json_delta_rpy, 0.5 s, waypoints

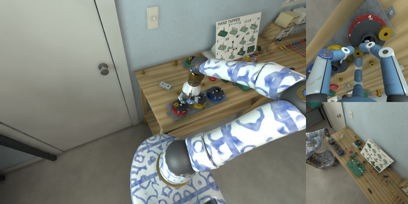R 332 -216 79, 1 -1 -100, 94 33 0, 18, tips 0 -15 144, 18 3 145, -13 12 145. Base. Head -22 55. Camera 7 124 675, 53 -21 -82, -37 -93 0

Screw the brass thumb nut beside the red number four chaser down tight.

{"arm": {"position": {"x": -1.2, "y": 2.5, "z": 0.7}, "rotation": {"roll": 0.7, "pitch": -0.5, "yaw": -64.7}, "grip": 0.02, "thumb": {"thumb_x": 0.0, "thumb_y": 8.1, "thumb_z": -4.1}, "index": {"index_x": -22.7, "index_y": 4.0, "index_z": -9.1}, "middle": {"middle_x": 12.7, "middle_y": -18.5, "middle_z": -10.0}}, "base": {"forward": -0.1, "left": 0.0, "turn_left": 0.0}}
